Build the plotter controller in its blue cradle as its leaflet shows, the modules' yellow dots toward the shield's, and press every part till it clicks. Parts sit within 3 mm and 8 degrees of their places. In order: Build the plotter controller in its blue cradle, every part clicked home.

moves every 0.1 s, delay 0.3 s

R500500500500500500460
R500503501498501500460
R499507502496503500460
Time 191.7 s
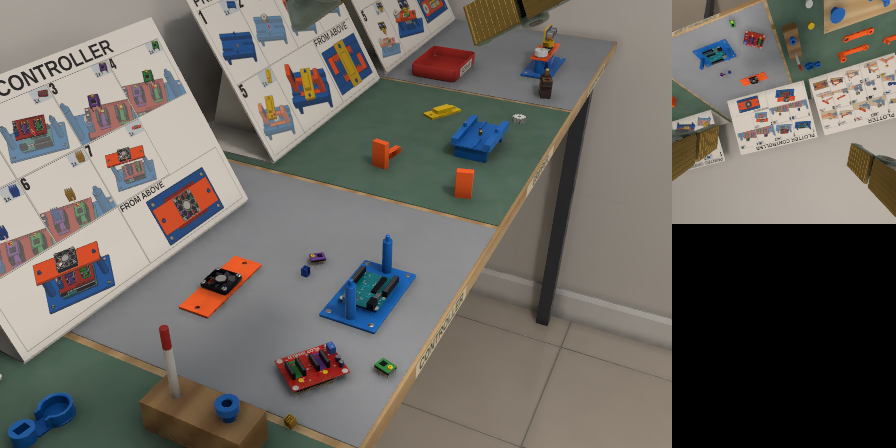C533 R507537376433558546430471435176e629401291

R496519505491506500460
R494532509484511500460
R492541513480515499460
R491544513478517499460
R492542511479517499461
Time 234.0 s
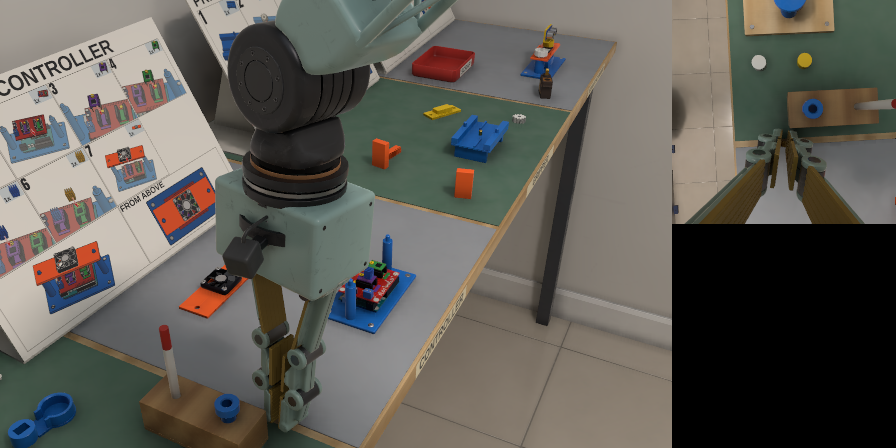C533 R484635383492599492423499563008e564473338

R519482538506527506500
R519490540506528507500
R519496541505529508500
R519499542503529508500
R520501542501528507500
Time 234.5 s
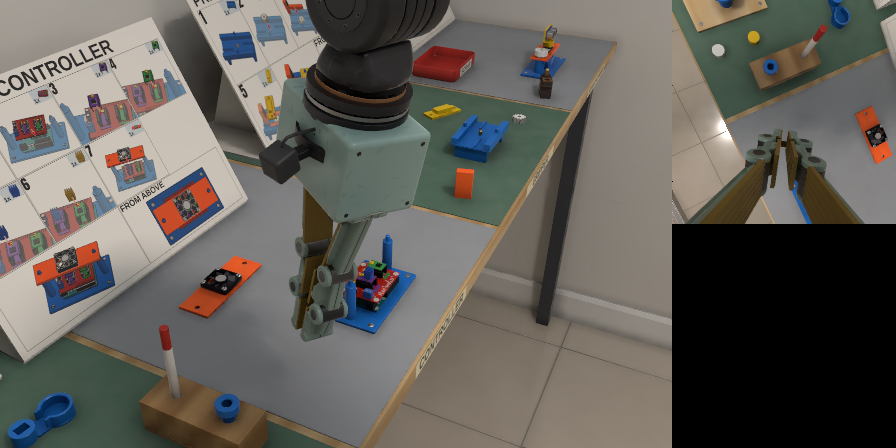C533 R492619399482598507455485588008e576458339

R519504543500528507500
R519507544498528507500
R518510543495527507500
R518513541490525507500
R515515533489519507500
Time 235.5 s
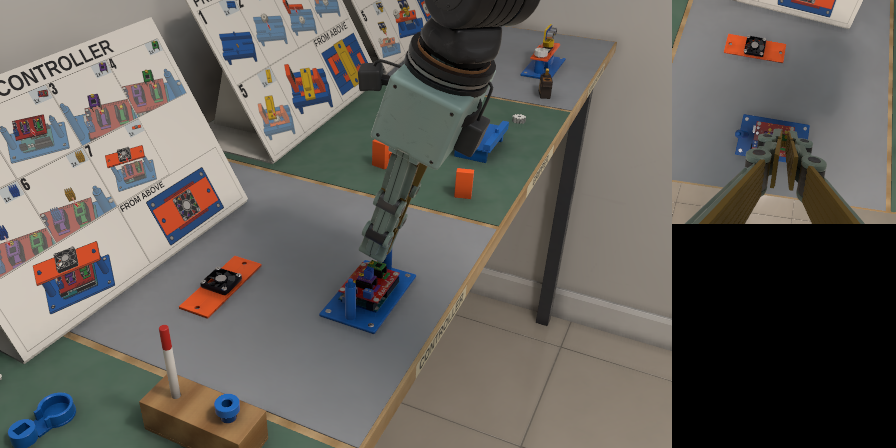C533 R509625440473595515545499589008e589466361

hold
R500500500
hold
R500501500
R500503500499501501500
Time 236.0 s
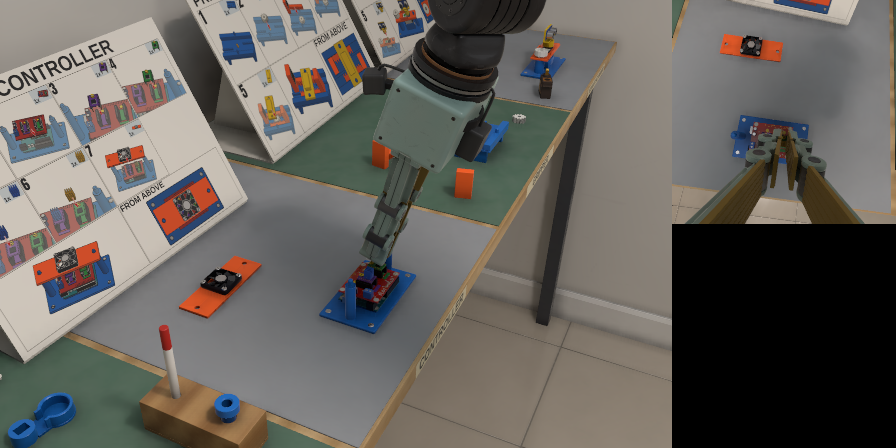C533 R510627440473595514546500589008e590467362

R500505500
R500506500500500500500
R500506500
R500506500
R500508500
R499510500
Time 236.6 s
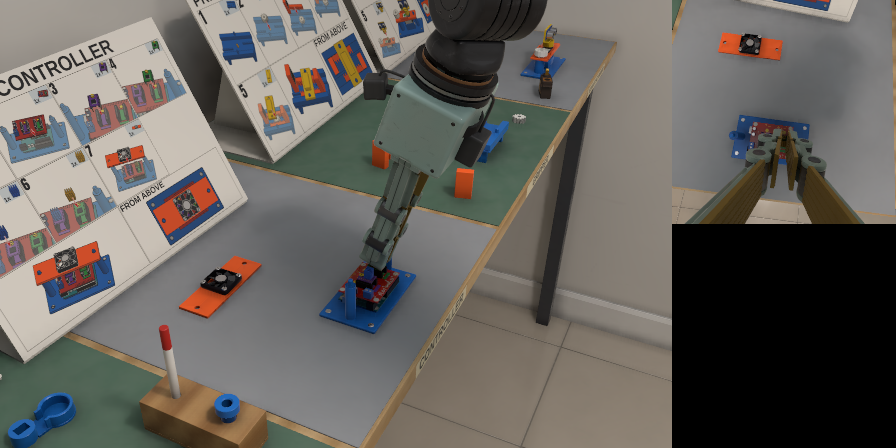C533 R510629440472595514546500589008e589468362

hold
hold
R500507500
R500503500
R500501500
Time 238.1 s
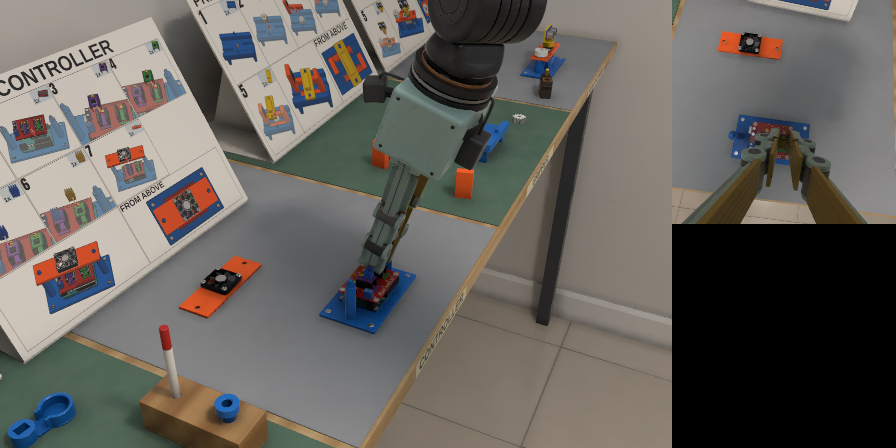C533 R510629440472595514546500589016e589468362

R454478500508501500500
R442486500509501500500
R436496502507501501500
R433504502503500502500
R436508504499499502500
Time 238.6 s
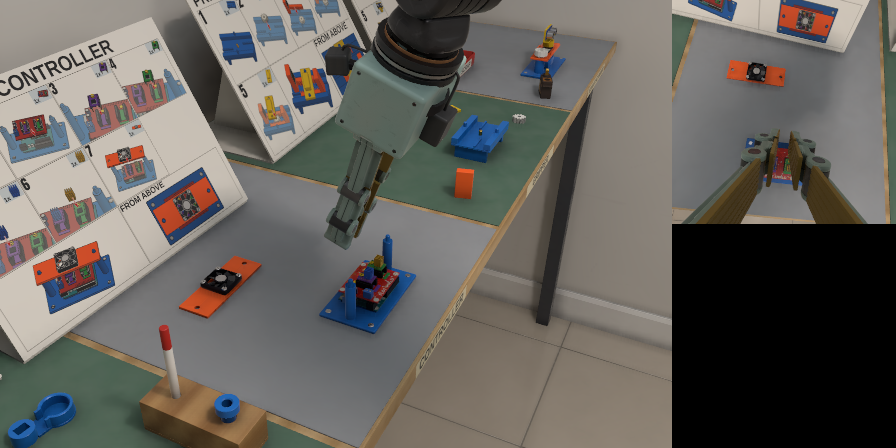C533 R496619440472594521547494588016e586465357

R442515504495499502500
R451518503494499503500
R468518503496498504500
R484514502498498504500
R494508501
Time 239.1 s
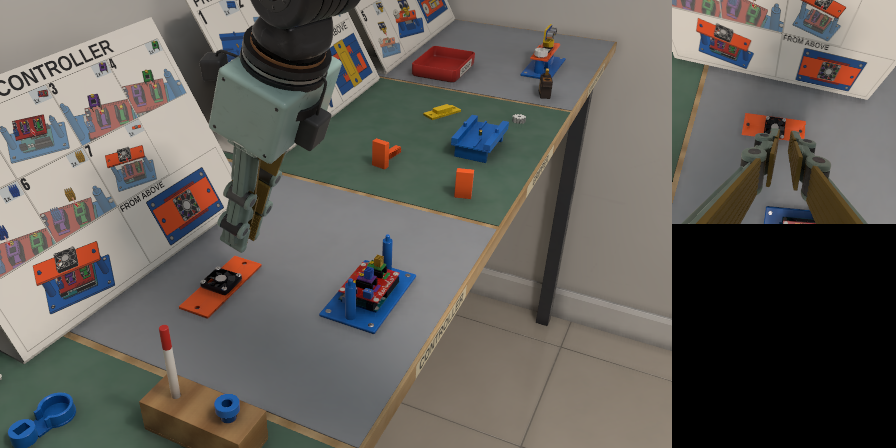C533 R465622441473594519547496588016e568486355

R498504501500500503500
hold
hold
hold
hold
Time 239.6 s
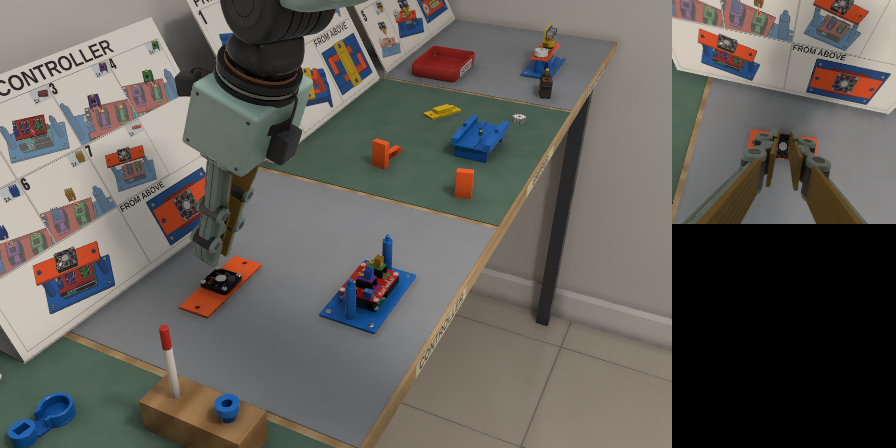C533 R458627442470594516546500589016e564499358

R501502500500500500540
R501505500500500500540
R501507500500500500540
R500508500500500500537
R500509500
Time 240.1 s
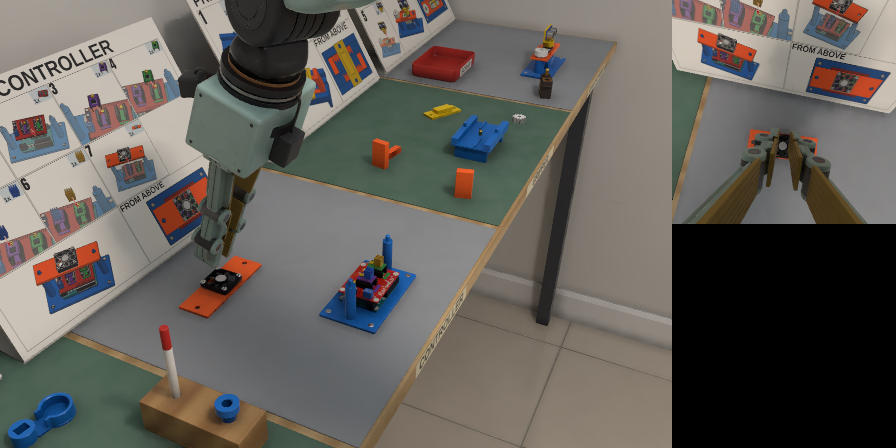C533 R459628442469594516546500589016e565498358

R500510500
R500511500
R500510500
R500509500
R500507500
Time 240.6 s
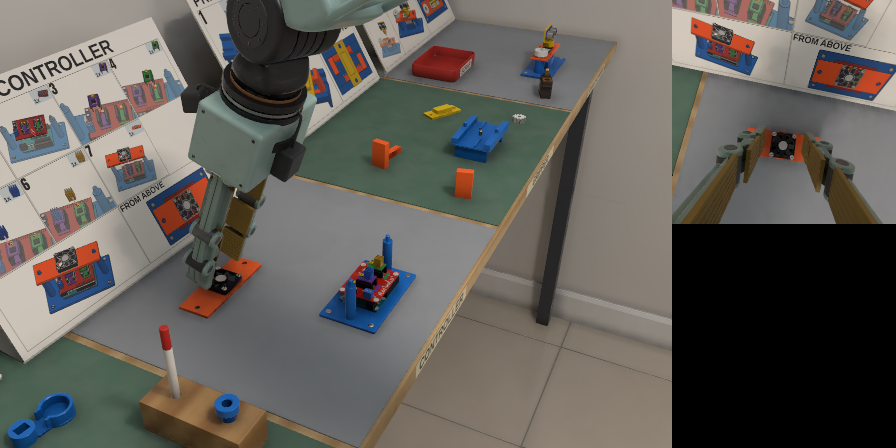C533 R459633442470594515546500589057e564501358

R500505500
hold
R500501500
hold
hold
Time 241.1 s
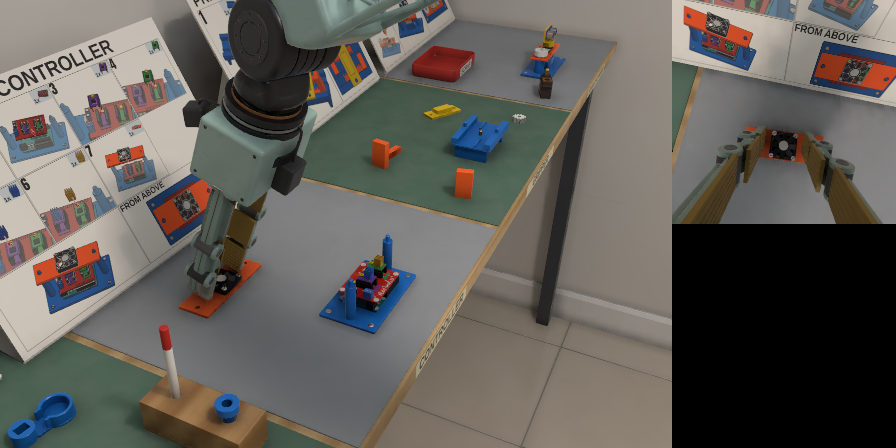C533 R459637442470594515546500589057e564504359

R500500500500500500460
R500500500500500500460
R500500500500500500460
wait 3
R500500500500500500460
R500500500500500500460
hold
hold
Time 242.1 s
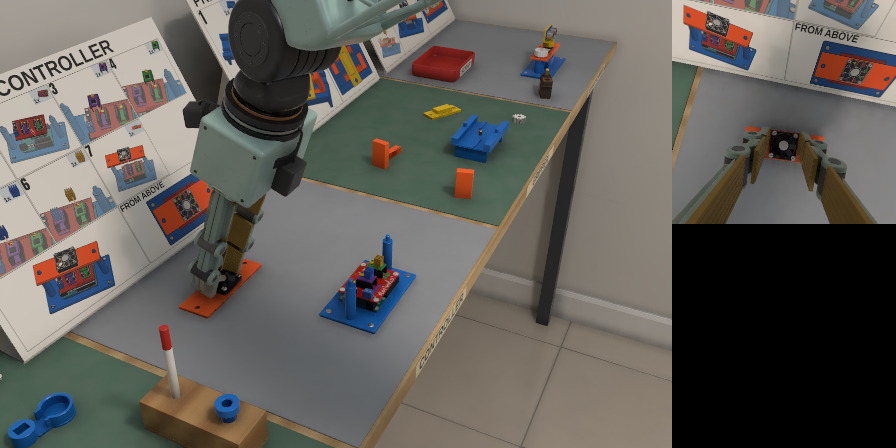C533 R459637442469594516546500589040e564504359

R501497500
R504492500501500500500
R512481498503501500500
R523467496505501499500
R535460494506501498500
R546463493505501497500
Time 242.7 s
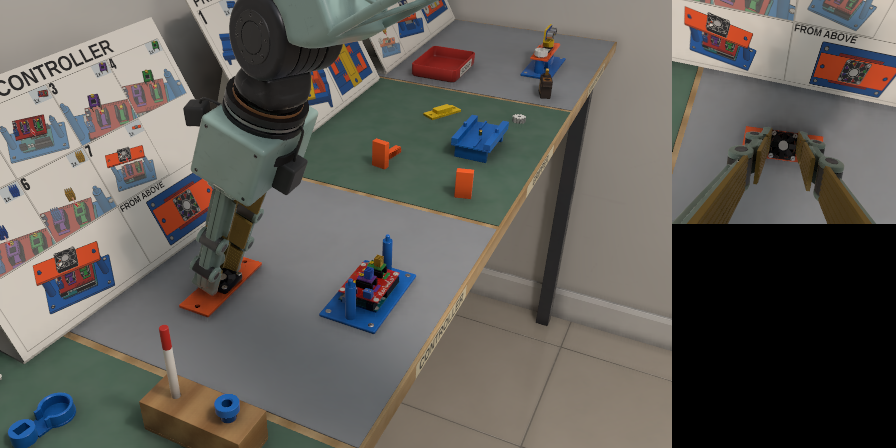C533 R459635442469594516546500589039e564502359

R553477492503501497500
R558489492500501497500
R559499493496500497500
R558503494492499498500
R548504496490499499500
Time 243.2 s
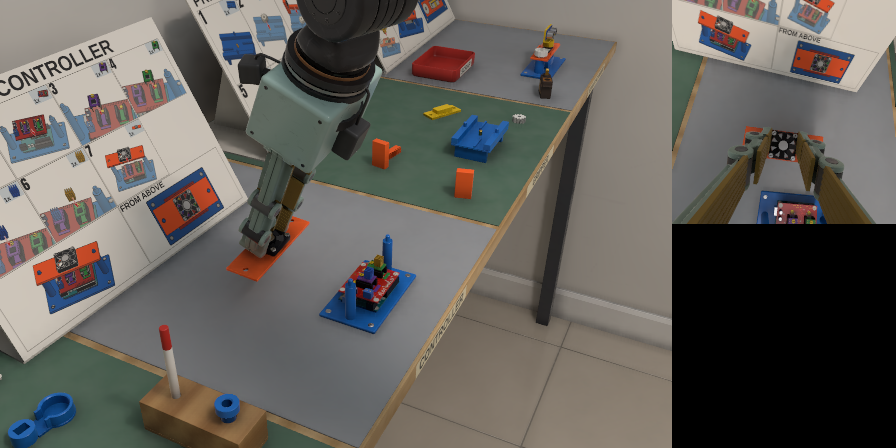C533 R478619439469591527547491588039e575472352

R532503497491499499500
R516503499494499499500
R507502499
hold
hold
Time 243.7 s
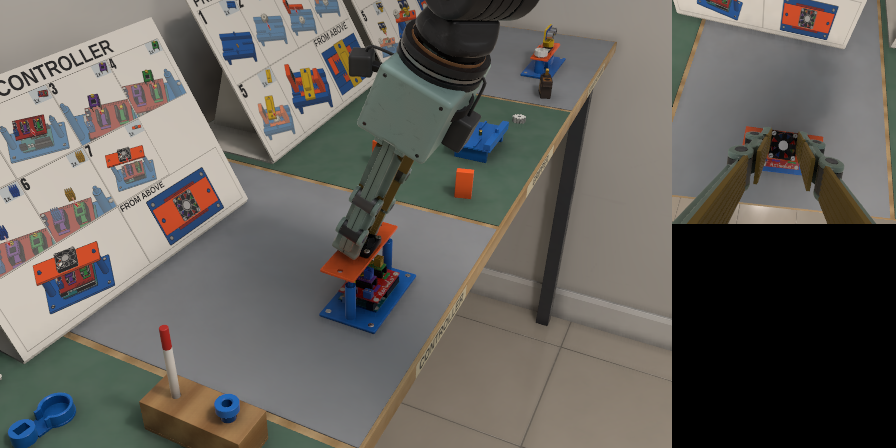C533 R505619436469593519547498588039e589461356

hold
hold
hold
R500502500499500499500
R500504501
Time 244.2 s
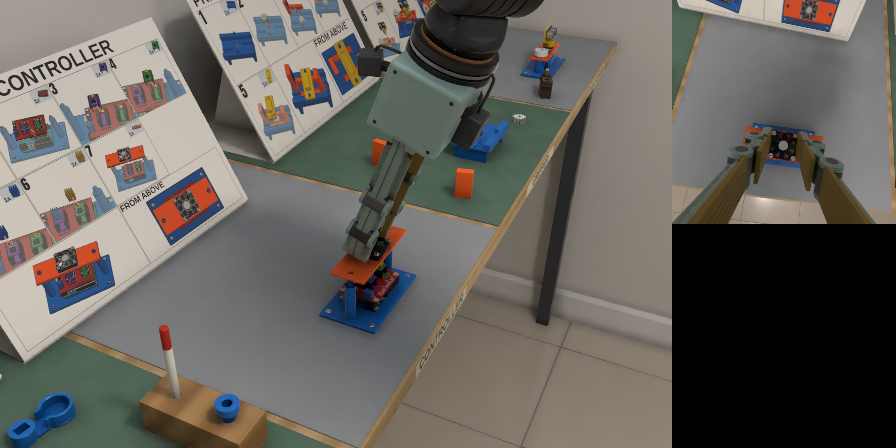C533 R506620436469594516546500589039e590461357

R500505501
R500504500
R500504499
R500505499
R500507500
R500507500
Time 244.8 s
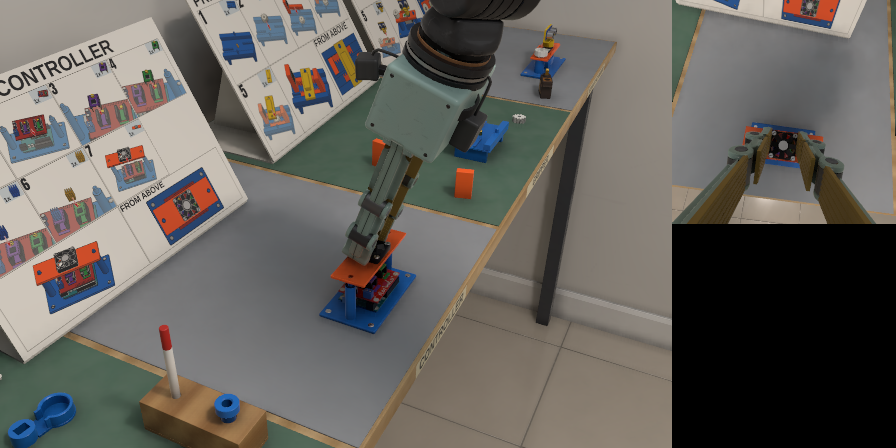C533 R506621436470594515546500589039e590463358

R500506500
R500510500
R500512500
R500514500
hold
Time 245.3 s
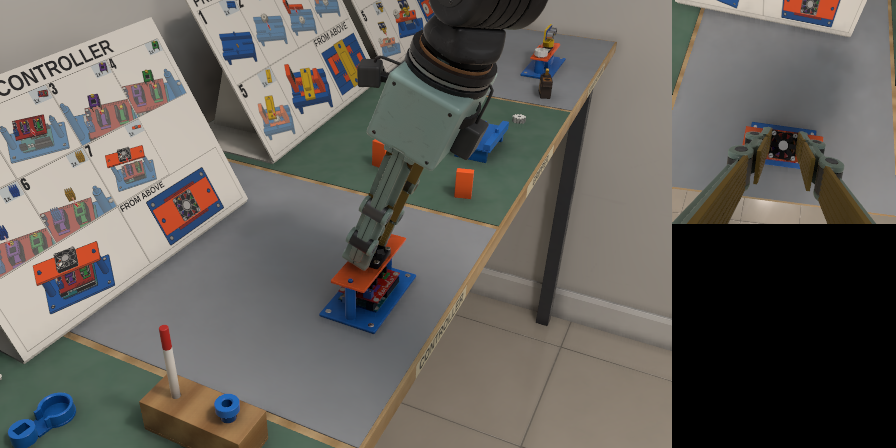C533 R506623436470594516546500589039e589463358

R500512500
R500508500
R500503500
R500502500
hold
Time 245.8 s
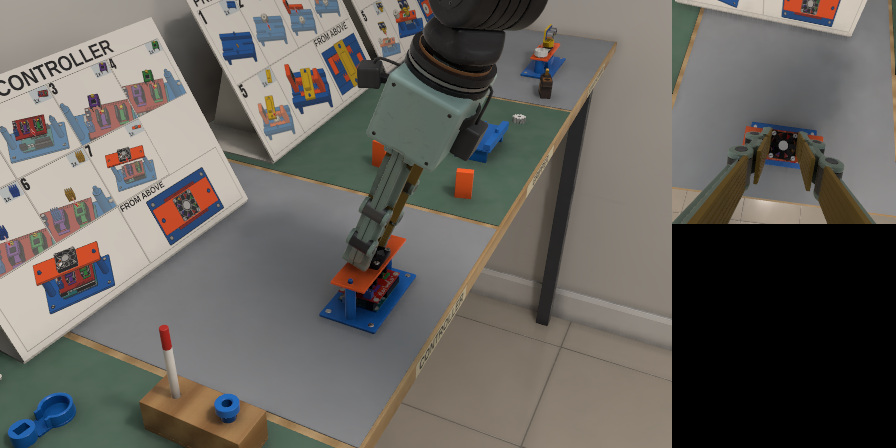C533 R506623436470594516546500589039e589464359

hold
R500500500500500500500
hold
hold
hold
R500500500500500500515
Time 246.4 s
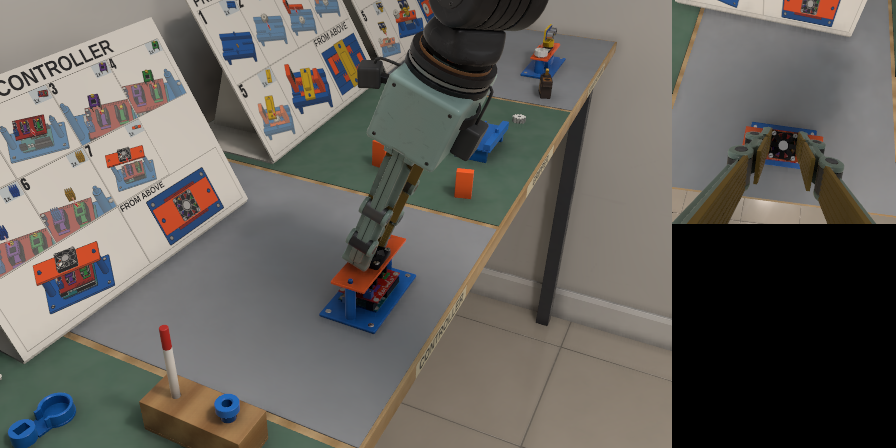C533 R506623436470594516546500589039e590463358

hold
hold
hold
hold
hold
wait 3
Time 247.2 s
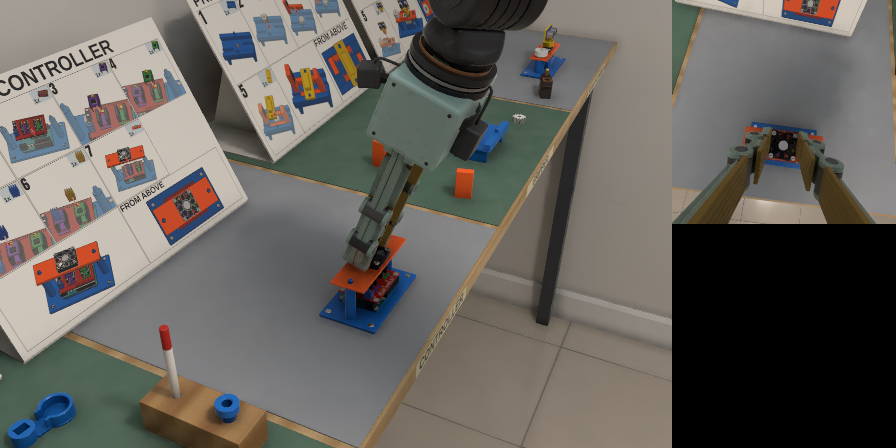C533 R506623436470594516546500589039e589463358

hold
R501498499
R502494497500500498500
R506484493502500497500
R513468485504501496500
R519454478505501495500
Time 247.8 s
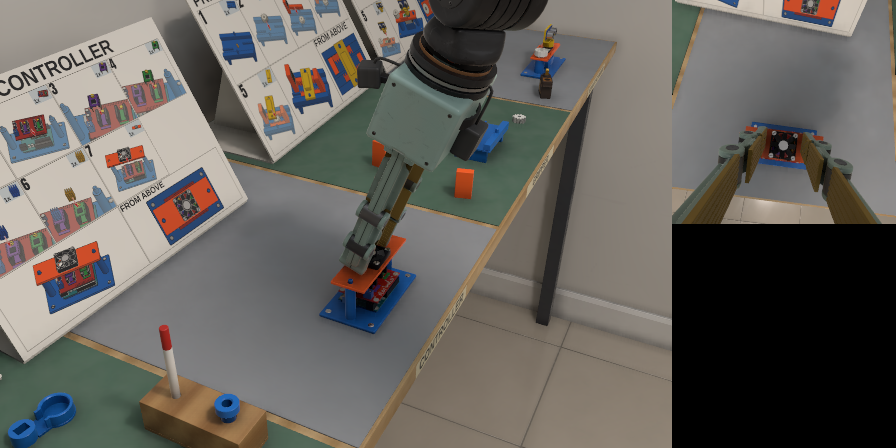C533 R506623436470594516546500589054e590463358

R522447475504501495500
R520454478502501496500
R516468485501501497500
R509482491501500498500
R503494496500500499500
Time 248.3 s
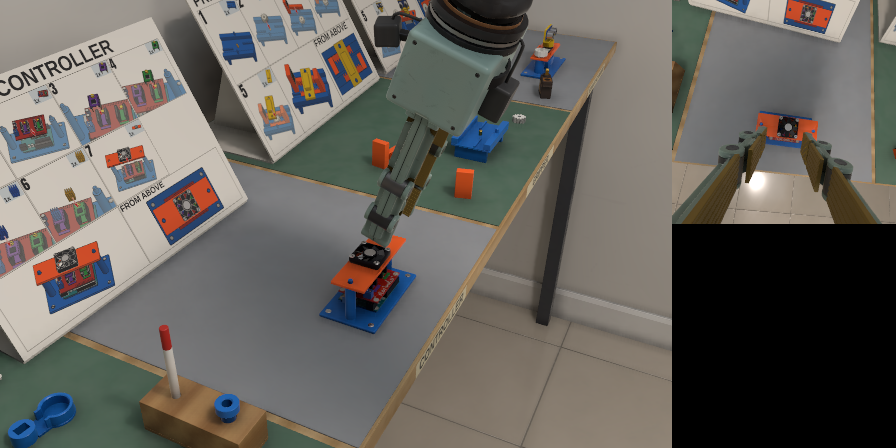C533 R514606428474594522547492588054e595446346

R501497498
hold
hold
hold
hold
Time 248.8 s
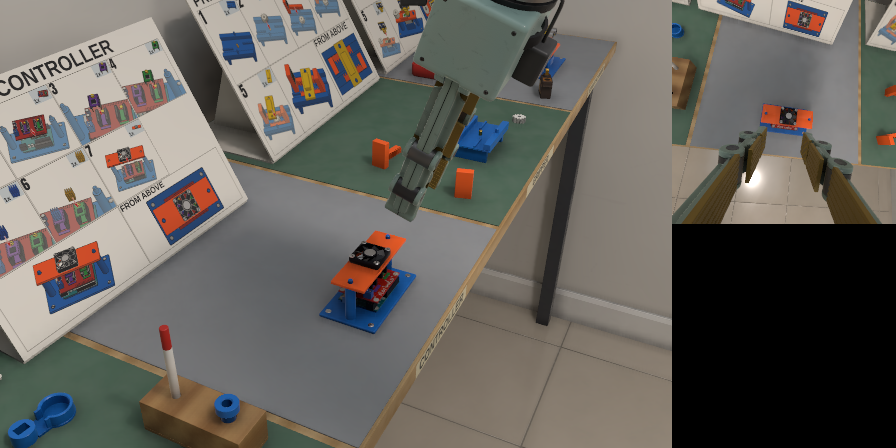C533 R519596423476594525547489587054e600437339

hold
hold
hold
hold
hold
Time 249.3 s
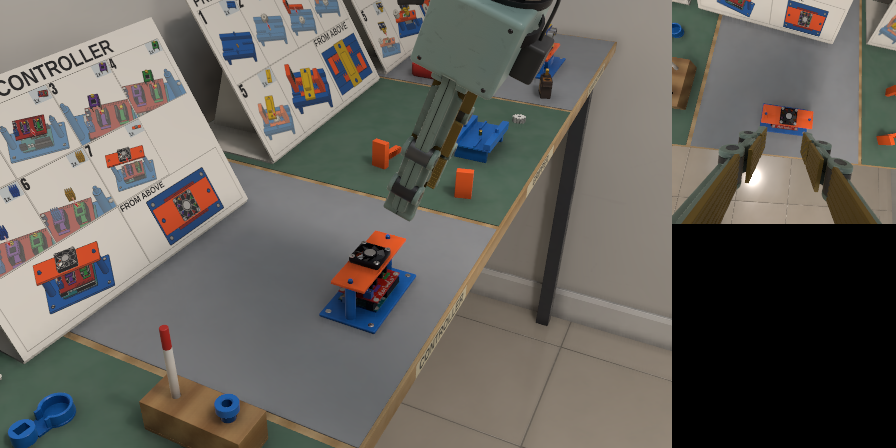C533 R518596423476594524547489587054e599437340

hold
hold
hold
hold
hold
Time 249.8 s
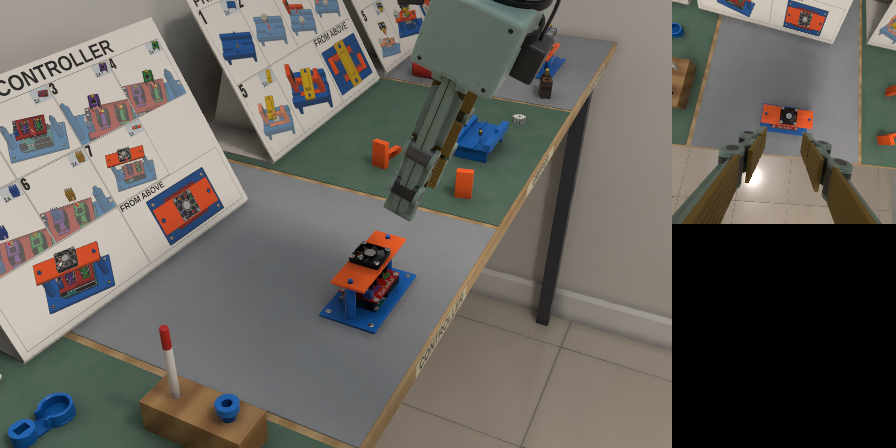C533 R518596423476594524547489587054e599437340

done
